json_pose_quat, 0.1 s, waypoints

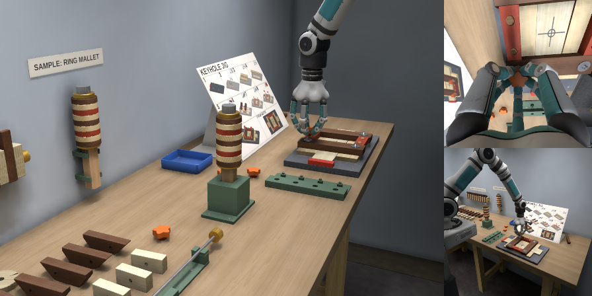R 527 -178 925, 1 0 -100, -52 85 0, 21, tips 0 -18 146, 18 -6 146, 11 15 146, -11 15 146, -17 -5 146. Base. Camera 182 1109 1309, 42 -85 -32, -90 -44 -1
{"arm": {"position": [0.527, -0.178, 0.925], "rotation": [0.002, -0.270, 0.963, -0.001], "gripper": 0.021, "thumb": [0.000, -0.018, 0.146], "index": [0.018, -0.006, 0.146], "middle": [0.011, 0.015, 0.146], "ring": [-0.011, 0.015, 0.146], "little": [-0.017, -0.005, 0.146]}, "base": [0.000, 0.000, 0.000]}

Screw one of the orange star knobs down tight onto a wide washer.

{"arm": {"position": [0.528, -0.177, 0.916], "rotation": [0.000, -0.158, 0.987, -0.001], "gripper": 0.006, "thumb": [0.000, 0.002, 0.134], "index": [-0.009, 0.003, 0.127], "middle": [-0.007, -0.009, 0.126], "ring": [0.006, -0.008, 0.126], "little": [0.011, 0.004, 0.127]}, "base": [0.000, 0.001, 0.000]}
